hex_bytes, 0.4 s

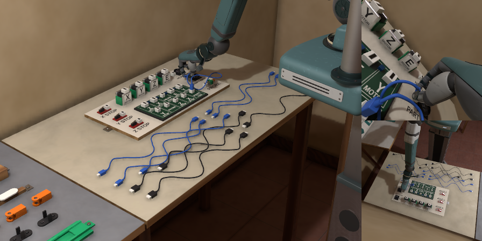R 17 824 1819, -6 95 30, -74 -25 63, 1, tips 15 36 125, 16 59 126, 6 45 65. Base. Camera 867, 0 49 87, 100 1 0

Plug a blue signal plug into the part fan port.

7E57FC8098017FE80AFFF8078537DE8117BC7E48018007F3800800800
